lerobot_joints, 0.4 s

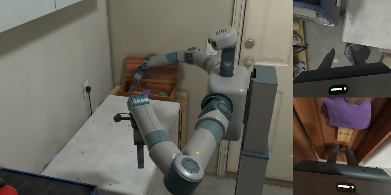R joints 80 62 -94 67 -92 48 6, 752 -605 836, 48 1 -88, -1 100 0, 30. L joints 123 87 -100 138 109 -104 73, 342 422 1043, 0 0 -100, 33 -94 0, 63. Torso joints 668. Base. Camera 5 1402 1854, 27 -85 -45, -96 -29 -2
{"right_j1.pos": 80.3, "right_j2.pos": 62.0, "right_j3.pos": -93.9, "right_j4.pos": 67.0, "right_j5.pos": -92.2, "right_j6.pos": 48.0, "right_j7.pos": 6.1, "right_grip.pos": 24, "left_j1.pos": 123.4, "left_j2.pos": 86.6, "left_j3.pos": -99.7, "left_j4.pos": 137.9, "left_j5.pos": 109.2, "left_j6.pos": -103.9, "left_j7.pos": 72.7, "left_grip.pos": 49, "t1.pos": 668.0, "forward.pos": 0.0, "left.pos": 0.0, "turn_left.pos": 0.0}

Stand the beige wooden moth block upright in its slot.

{"right_j1.pos": 81.8, "right_j2.pos": 62.5, "right_j3.pos": -93.6, "right_j4.pos": 67.8, "right_j5.pos": -92.4, "right_j6.pos": 49.9, "right_j7.pos": 6.3, "right_grip.pos": 24, "left_j1.pos": 123.4, "left_j2.pos": 86.7, "left_j3.pos": -99.7, "left_j4.pos": 137.9, "left_j5.pos": 109.2, "left_j6.pos": -103.9, "left_j7.pos": 72.7, "left_grip.pos": 49, "t1.pos": 668.1, "forward.pos": -0.1, "left.pos": 0.1, "turn_left.pos": 0.0}
